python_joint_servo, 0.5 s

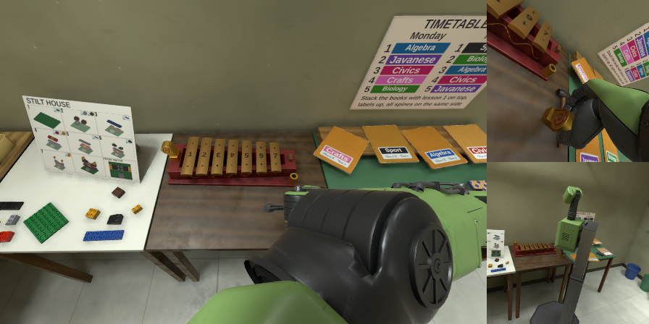R joints -48 52 134 -100 98, 161 -415 107, -29 -12 -95, 37 -93 1, 37, tips 15 21 124, 24 73 125, 7 73 125, -10 43 56. Torso joints 749. Base. Head -46 53. Camera 102 -53 757, 42 -43 -80, -72 -70 0
arm.servo_j([-0.837, 0.910, 2.338, -1.751, 1.711])
arm.gripper.move(0.037)
arm.move_thumb(0.015, 0.021, 0.124)
arm.move_index(0.024, 0.073, 0.125)
arm.move_middle(0.007, 0.073, 0.125)
arm.move_ring(-0.010, 0.043, 0.056)
torso.move(0.749)
base.move(0.000, 0.000, 0.000)
head.move(-0.801, 0.921)

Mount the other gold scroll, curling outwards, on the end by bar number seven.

arm.servo_j([-0.826, 0.889, 2.310, -1.729, 1.693])
arm.gripper.move(0.023)
arm.move_thumb(0.020, 0.065, 0.106)
arm.move_index(0.021, 0.049, 0.118)
arm.move_middle(0.006, 0.050, 0.116)
arm.move_ring(-0.010, 0.042, 0.057)
torso.move(0.806)
